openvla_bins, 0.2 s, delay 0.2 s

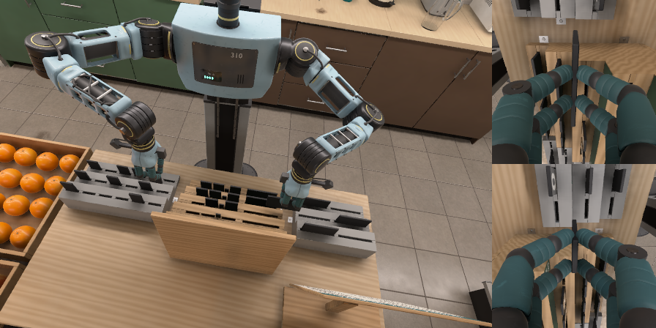R -277 24 818, -10 57 82, 14 -81 58, 0, tips 19 -7 131, 19 10 131, -19 8 131, -19 -8 131. L 129 105 829, -12 56 82, -14 81 -57, 0, tips 19 9 130, 19 -8 130, -19 -8 131, -19 8 131. Base. Camera 1754, 9 -57 -82

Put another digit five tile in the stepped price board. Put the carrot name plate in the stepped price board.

158 140 131 128 128 128 0 128 128 128 128 128 128 128 128 128 128 128 128 115 130 128 128 127 129 1 128 128 128 128 128 128 128 128 128 128 128 128 128 128 128
